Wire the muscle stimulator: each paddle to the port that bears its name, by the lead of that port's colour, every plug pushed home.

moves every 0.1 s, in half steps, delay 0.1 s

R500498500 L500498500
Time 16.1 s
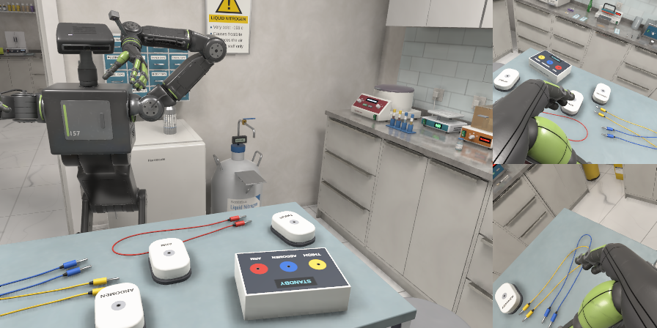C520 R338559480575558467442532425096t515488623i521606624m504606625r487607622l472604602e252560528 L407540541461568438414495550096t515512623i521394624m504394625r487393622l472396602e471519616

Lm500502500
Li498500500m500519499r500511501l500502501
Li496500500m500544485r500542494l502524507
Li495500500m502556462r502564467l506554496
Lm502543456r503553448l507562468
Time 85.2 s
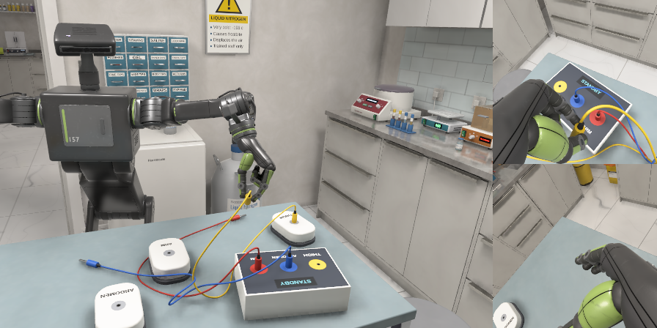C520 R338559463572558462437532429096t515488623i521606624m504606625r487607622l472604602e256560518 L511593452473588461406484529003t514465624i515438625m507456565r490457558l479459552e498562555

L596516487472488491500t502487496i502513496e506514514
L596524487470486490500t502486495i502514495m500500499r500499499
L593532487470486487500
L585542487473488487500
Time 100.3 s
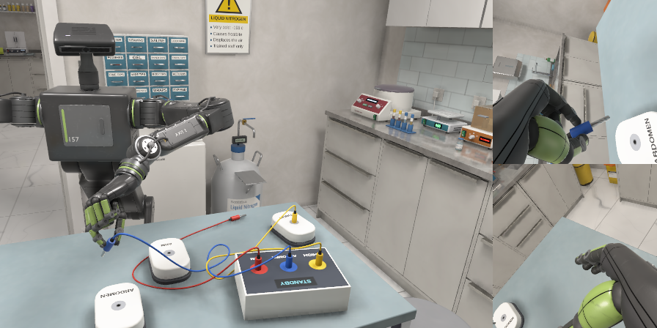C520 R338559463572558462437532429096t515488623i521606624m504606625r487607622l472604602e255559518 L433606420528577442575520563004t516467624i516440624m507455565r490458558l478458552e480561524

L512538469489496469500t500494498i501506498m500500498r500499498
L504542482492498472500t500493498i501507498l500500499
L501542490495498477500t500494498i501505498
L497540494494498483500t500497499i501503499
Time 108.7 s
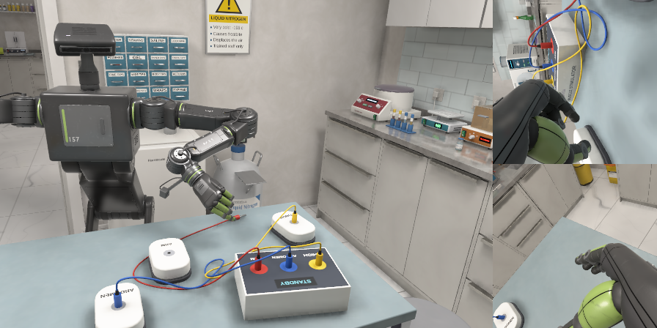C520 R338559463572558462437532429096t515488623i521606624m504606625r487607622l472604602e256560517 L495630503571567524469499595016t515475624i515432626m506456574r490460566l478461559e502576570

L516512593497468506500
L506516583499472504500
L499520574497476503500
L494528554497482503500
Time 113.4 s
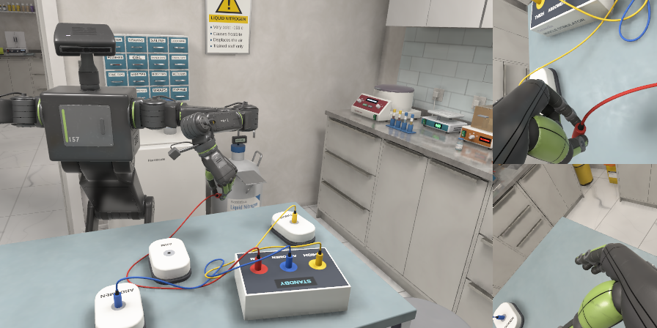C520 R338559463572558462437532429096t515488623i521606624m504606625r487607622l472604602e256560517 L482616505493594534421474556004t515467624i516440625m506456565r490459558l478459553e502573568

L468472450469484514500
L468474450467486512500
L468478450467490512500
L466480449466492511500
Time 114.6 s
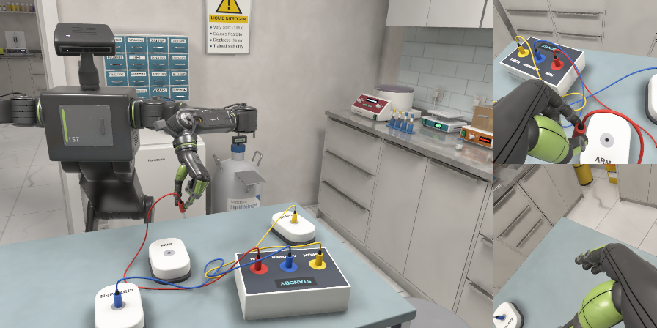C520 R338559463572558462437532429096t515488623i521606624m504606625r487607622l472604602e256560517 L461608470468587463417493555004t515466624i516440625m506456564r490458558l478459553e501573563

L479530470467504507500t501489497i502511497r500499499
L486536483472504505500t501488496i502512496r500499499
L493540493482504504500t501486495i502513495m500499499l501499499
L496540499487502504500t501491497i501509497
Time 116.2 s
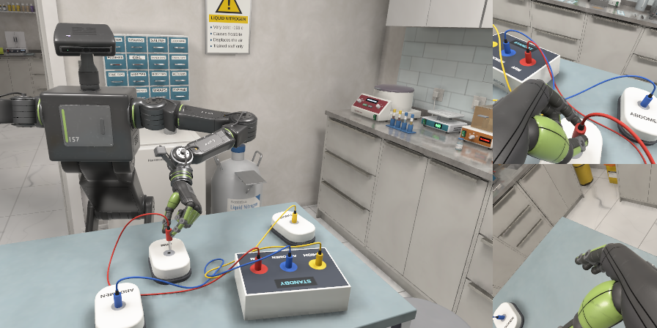C520 R338559463572558462437532429096t515488623i521606624m504606625r487607622l472604602e256560517 L455623461459570442419501559004t515467624i516440626m507456565r490458557l478459552e501579564

L499508501
L499508501
L499508501t502493498l501500501
L499508501
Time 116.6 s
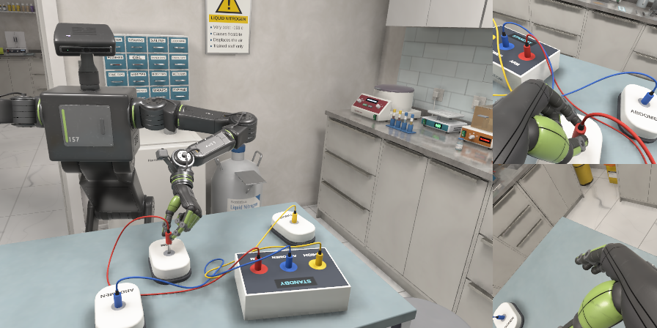C520 R338559463572558462437532429096t515488623i521606624m504606625r487607622l472604602e256560517 L455625461458570442419500559004t515467624i516440626m507456565r490458557l478459552e501580563

L499508501
hold
hold
hold
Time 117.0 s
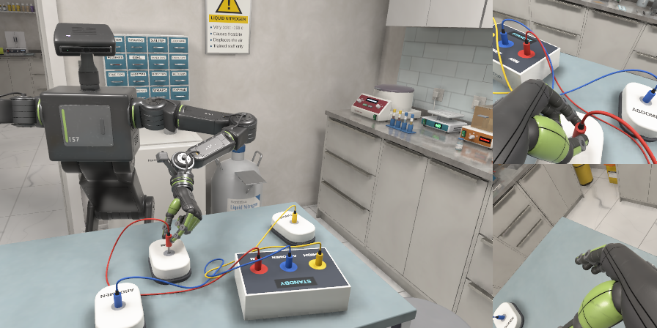C520 R338559463572558462437532429096t515488623i521606624m504606625r487607622l472604602e256560517 L455627461458570442419500559004t515466624i516440626m507456565r490458558l479459553e501580563

L497500503t501489497i501511497m500500501r500500501
L497502503t502483494i502518493r499500500
L497504503t503480493i503520492m500500499l500500499
L500508503t503480493i504520492m500499498r500499498
L500518503r500499498l500499498
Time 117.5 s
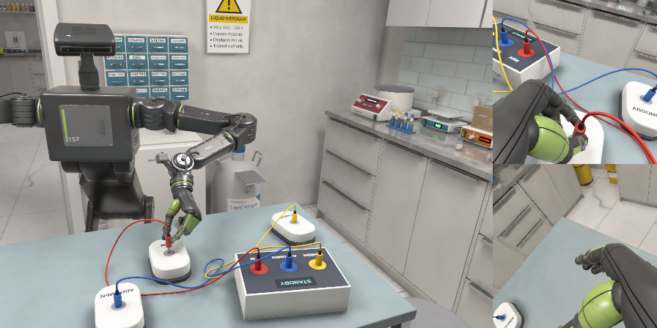C520 R338559463572558462437532429096t515488623i521606624m504606625r487607622l472604602e256560517 L455628461458570442419500559003t515466624i516441625m507456565r490458558l478459552e501581563

L500530503t503478491i504522491
L500538503t502474489i503526488m500500499
L499538501t501470487i503530485
L499542504t501467484i504534482
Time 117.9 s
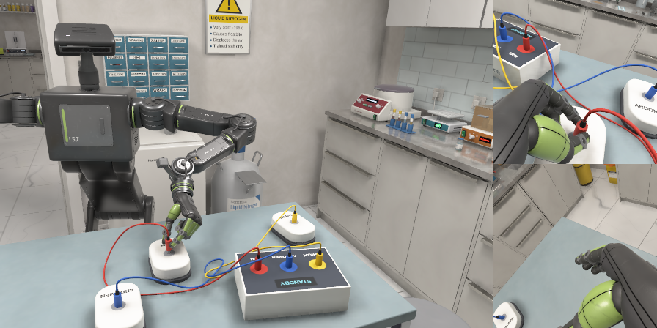C520 R338559464572558462437532429096t515488623i521606624m504606625r487607622l472604602e256560517 L455631461457569441420501559002t519465624i517441625m507455563r490457556l478458551e501582563

L497542503t501464481i507537478
L499532501504500501500t501460478i508540475
L500534500t501461478
L499534501
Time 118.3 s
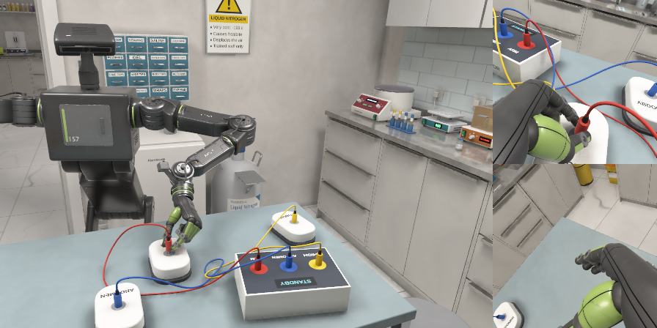C520 R338559464572558462437532429096t515488623i521606624m504606625r487607622l472604602e256560517 L455634462457568440420502559001t521464624i517441625m507455563r490457556l478458551e501583562

L497530500
L497520500
L499510499
L499504499e500492494
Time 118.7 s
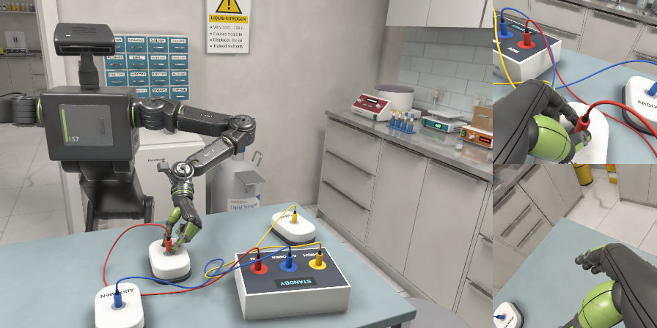C520 R338559464572558462437532429096t515488623i521606624m504606625r487607622l472604602e256560517 L455634462457569441420501559001t521464623i516440625m507455563r490457556l478458551e501583562

L499500499
L499500499
hold
hold
L500500500t500479492i504523491
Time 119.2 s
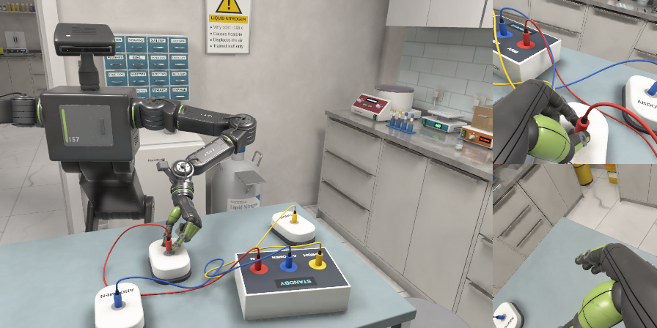C520 R338559463572558462437532429096t515488623i521606624m504606625r487607622l472604602e256560517 L455633462457569442420500559001t520464623i516440625m507455563r490457556l478458551e501582562

L500498500t501500500i500501500
L499496501t500502500i500498500
L497494500t500504500i499496500
L497482497t498506500i499495500m500500502r500501502l500501501
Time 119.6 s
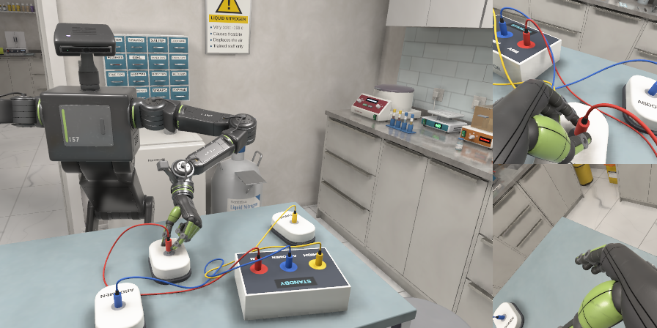C520 R338559463572558462437532429096t515488623i521606624m504606625r487607622l472604602e256560517 L455633462457570442419500559005t520467624i516438626m507455563r490457556l478458551e501582562

L497468497t496506500i499494499m500500504r500500504l500500503
L496464499t496504500i499498499m500501504r500501504l500501503
L496468499m500501507r500502506l501502506
L497480500i500501500m500500504r500502505
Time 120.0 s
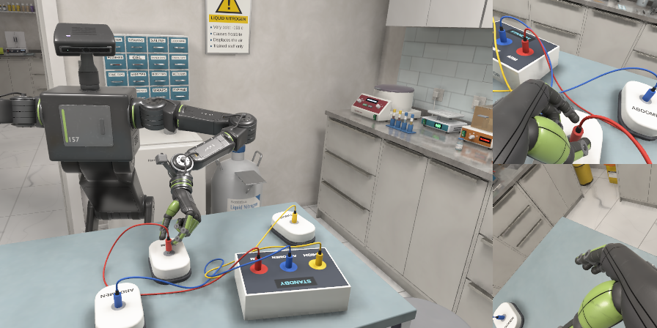C520 R338559463572558462437532429096t515488623i521606624m504606625r487607622l472604602e256560517 L455627461457570442419500559013t516472624i515433625m507456567r490458560l478459554e501580562

Li500501501m499499504r500501504l500500503
Lm499500502r500500502l500500502
Lm500500502r500500502
Lt499496501i500506500m500501503l501501502
L499500501i500507500
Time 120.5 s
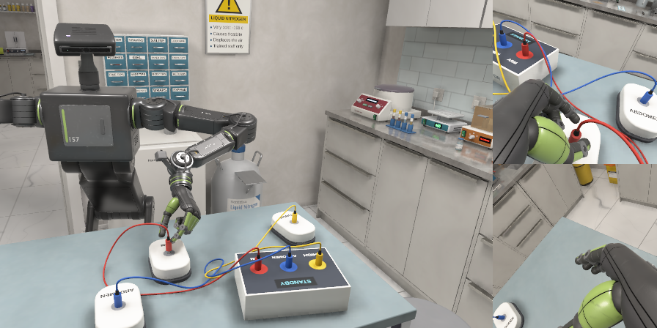C520 R338559463572558462437532429096t515488623i521606624m504606625r487607622l472604602e256560517 L455626460457570442419500559013t516473624i515434626m506456572r490460565l478460559e501580562

Li501507499
Lt500494500i501506500
Lt500494500
Lt500494499i500503500
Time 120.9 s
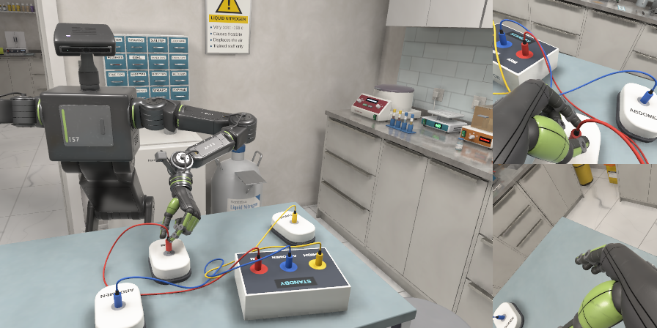C520 R338559463572558462437532429096t515488623i521606624m504606625r487607622l472604602e256560517 L455626460457570442419500559004t515468625i516441625m506457574r490460566l479461560e501580562

Lt501494498i501506498l500500499
Lt500498500i500501500l500500499
Lt500499500l500501500
Lt500497499i500504499l500500501
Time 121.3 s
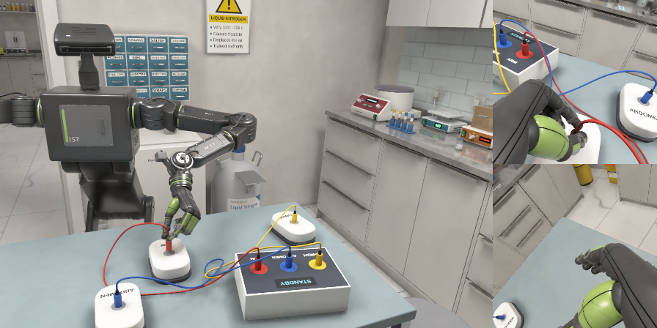C520 R338559463572558462437532429096t515488623i521606624m504606625r487607622l472604602e256560517 L455626460457570442419500559000t515463624i516444626m506457574r490460566l479461559e501580562

L499498501t501491497i502510496m500500497r500500497l500499498
L499500501i502510496l501500497
L499504501t500494498i501506498m500500497r500500497l501500497
L500512503t500496499m500500497r500500497l501499498
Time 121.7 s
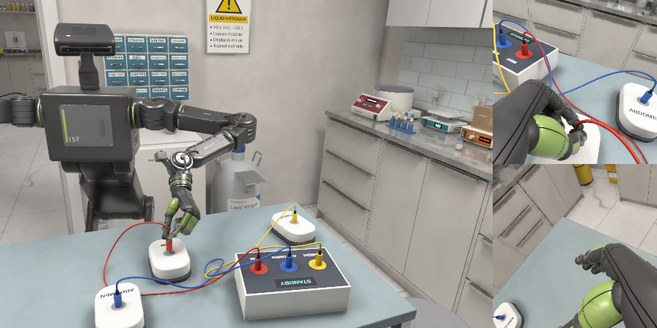C520 R338559463572558462437532429096t515488623i521606624m504606625r487607622l472604602e256560517 L454626460457570442419500559000t516460623i517448624m506457572r490460564l479461558e501580562

L500520506m500500497r500500497l500500498
L500526506m500500497l500500498
L500532503m500500497r500500497l500500498
L503532503t498499499i500501500r500499498
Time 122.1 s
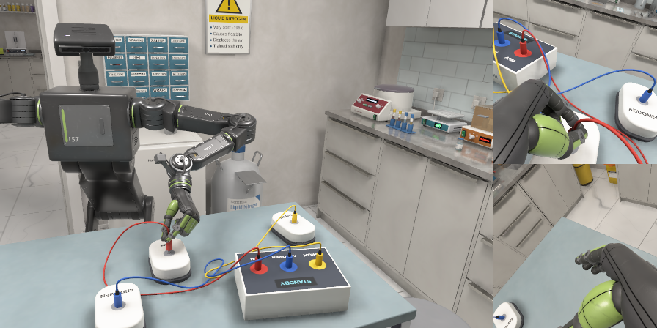C520 R338559463572558462437532429096t515488623i521606624m504606625r487607622l472604602e256560517 L454627460457569441420501560000t518459623i517450624m506457568r490460561l479461555e501581561

L506530506t497499500i500498501m500499499l500499499
L508530509t496499499i499497501m500500501r500499500l500499500
L507528510r500499502l500500501
L504514510t497498499i499502499m500500502r500500502l500500502
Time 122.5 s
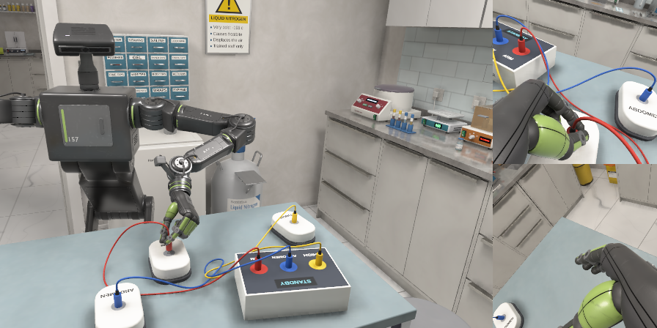C520 R338560463572558462437532429096t515488623i521606624m504606625r487607622l472604602e256560517 L454630460457569442420500560000t518462624i517446625m506456567r490459559l479460554e501582561

L500506511t498496499m500500502r500500502
Lt498492498i501508498m500500501
L500506506t498490497i502512496m500500498r499499498l500500498
L503512506i502512496m500500497l501499498
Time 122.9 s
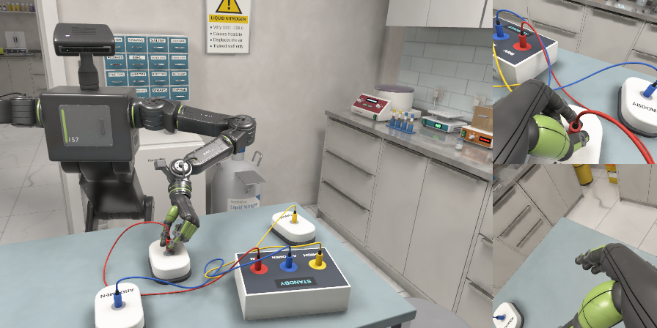C520 R338559463572558462437532429096t515488623i521606624m504606625r487607622l472604602e256560517 L454632460457569442420500559000t518462624i516444626m506456569r490459561l478460555e501582561

L504518507t498494498i501509497m500500497
Lt497496499i500507498m500499498r500499498l500499498
L504510507t496497499i500505498r500500499l500500499
L504498507t496498499i500504498m500500501r500501500l500501501
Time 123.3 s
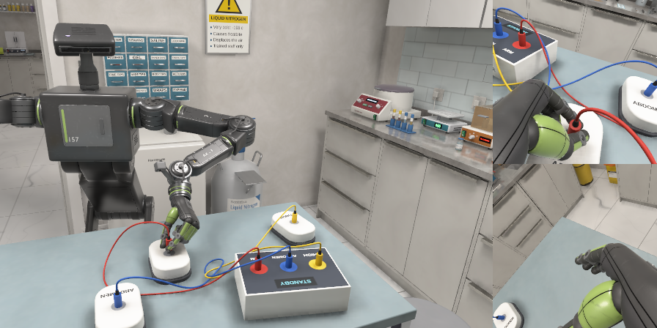C520 R338559463572558462437532429096t515488623i521606624m504606625r487607622l472604602e256560517 L454633460457569442420500560000t518462624i516445626m506456566r490458559l479459553e500583561

L504488507m500501503r500501502l501501502
L504484507t497498499i500504499r500501503l501501503
L504482507t499495499i501508498m500500502
Lt500489497i502512496m500500499r500500499l501500500
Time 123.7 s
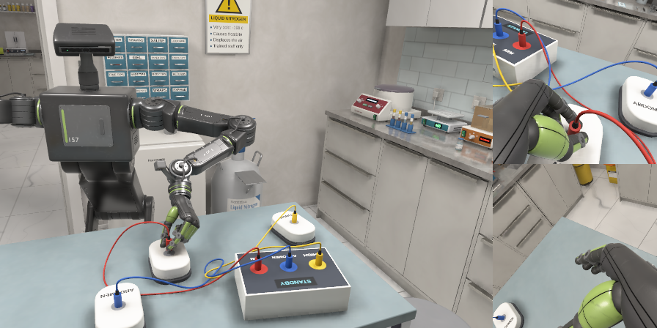C520 R338560463572558462437532429096t515488623i521606624m504606625r487607622l472604602e256560517 L454632460457570443420499559000t516464624i516444626m506456568r490459560l479460554e501582561

Lt501489497m500500497r500499497l500499498
Lt501492498i502510497
Lt500494498i501508497m500499498l500499498
Lt501496499i501505499
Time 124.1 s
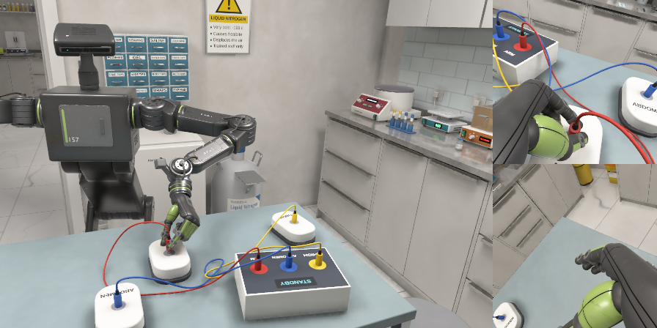C520 R338559463572558462437532429096t515488623i521606624m504606625r487607622l472604602e256560518 L454631460457570443420499559000t516464625i516444626m506456566r490458559l478459553e501582561

L501496501t500498499i500502499m500500501r500500501l500500501
L500498500t500501500i500499500
L501498501t500503500i500497500
L503496503t500504500i499495500
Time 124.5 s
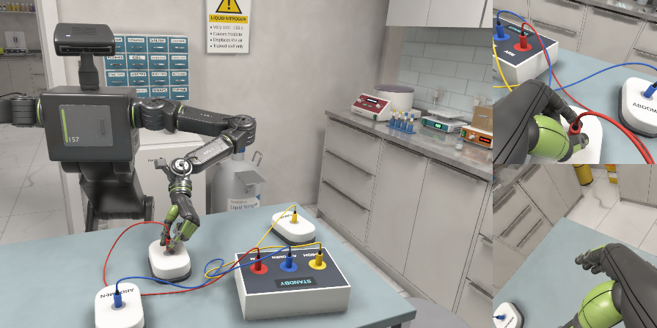C520 R338559463572558462437532429096t515488623i521606624m504606625r487607622l472604602e256560517 L454631460457570442419500559001t516466625i516443626m506456566r490458559l478459554e501582561

L504496501t500509499i499489499m500500502r500501503l501501502
L503494503t499508499i499492499m500499504r500501504l501502503
Lt499505499r500501504l501501504
Lt499500500m500499503r500501503l500501503
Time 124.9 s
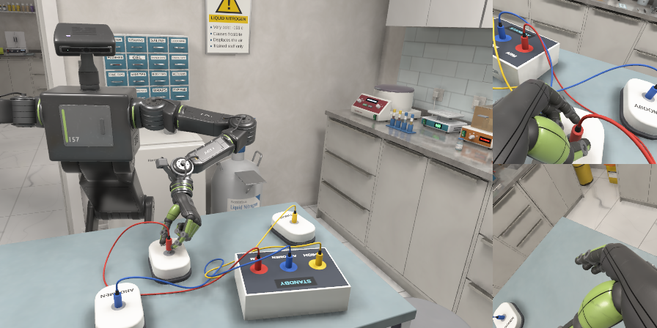C520 R338559463572558462437532429096t515488623i521606624m504606625r487607622l472604602e256560517 L455631460457570442419500559014t515474624i515434625m506456569r490459562l479461556e501582562

L499498501i500501500m500500502r500500502
Lm500500502r500500502l500500502
Lt500499500
Lt500499500m500500502
Lt500495500i500504500m500501503
L497498503
